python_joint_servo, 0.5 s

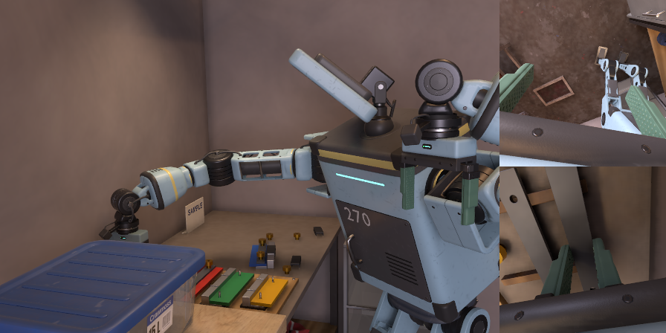R joints 109 49 -104 53 -82 76 -38, 591 -500 38, 1 -1 -100, 66 -75 1, 25. L joints 169 73 -108 119 -56 115 -129, 311 368 365, 0 1 -100, 0 -100 -1, 110. Torso joints 453. Base. Camera 974 922 589, -48 -86 -17, -87 50 -3
right.servo_j([1.898, 0.855, -1.815, 0.921, -1.433, 1.332, -0.667])
right.gripper.move(0.025)
left.servo_j([2.952, 1.278, -1.882, 2.080, -0.972, 2.007, -2.252])
left.gripper.move(0.110)
torso.move(0.453)
base.move(0.000, 0.000, 0.000)

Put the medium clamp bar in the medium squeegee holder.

right.servo_j([2.059, 1.013, -1.841, 1.359, -1.470, 1.422, -0.391])
right.gripper.move(0.001)
left.servo_j([2.949, 1.279, -1.885, 2.082, -0.975, 2.005, -2.253])
torso.move(0.454)
